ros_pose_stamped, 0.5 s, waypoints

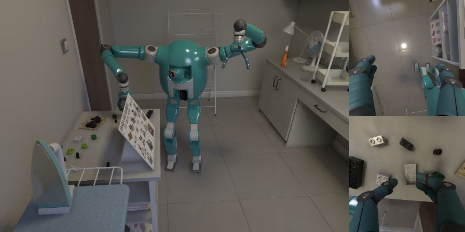R 400 -345 819, 0 0 -100, 38 -93 0, 38, tips 0 -28 145, 12 27 147, -12 27 146. L 359 378 1153, 22 0 -97, 0 -100 0, 126, tips 0 75 145, 12 -74 147, -12 -74 147. Base. Camera 1830 261 1618, -86 -16 -49, -17 98 -1
right_pose: {position: {x: 0.3999, y: -0.3450, z: 0.8188}, orientation: {x: -0.981, y: -0.192, z: -0.001, w: 0.002}}
right_gripper: {position: 0.0382}
right_thumb: {thumb_x: 0.0000, thumb_y: -0.0281, thumb_z: 0.1451}
right_index: {index_x: 0.0115, index_y: 0.0270, index_z: 0.1465}
right_middle: {middle_x: -0.0115, middle_y: 0.0273, middle_z: 0.1461}
left_pose: {position: {x: 0.3588, y: 0.3776, z: 1.1526}, orientation: {x: -0.994, y: -0.001, z: -0.112, w: 0.001}}
left_gripper: {position: 0.1261}
left_thumb: {thumb_x: 0.0000, thumb_y: 0.0751, thumb_z: 0.1454}
left_index: {index_x: 0.0115, index_y: -0.0741, index_z: 0.1465}
left_middle: {middle_x: -0.0115, middle_y: -0.0741, middle_z: 0.1465}
base: {forward: 0.0000, left: 0.0000, turn_left: 0.000}

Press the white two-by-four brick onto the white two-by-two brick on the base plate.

right_pose: {position: {x: 0.4001, y: -0.3440, z: 0.8191}, orientation: {x: -0.981, y: -0.192, z: -0.001, w: 0.002}}
right_gripper: {position: 0.0378}
right_thumb: {thumb_x: 0.0000, thumb_y: -0.0280, thumb_z: 0.1452}
right_index: {index_x: 0.0115, index_y: 0.0267, index_z: 0.1465}
right_middle: {middle_x: -0.0115, middle_y: 0.0268, middle_z: 0.1460}
left_pose: {position: {x: 0.3589, y: 0.3791, z: 1.1520}, orientation: {x: -0.994, y: -0.001, z: -0.112, w: 0.001}}
base: {forward: 0.0000, left: -0.0087, turn_left: 0.005}
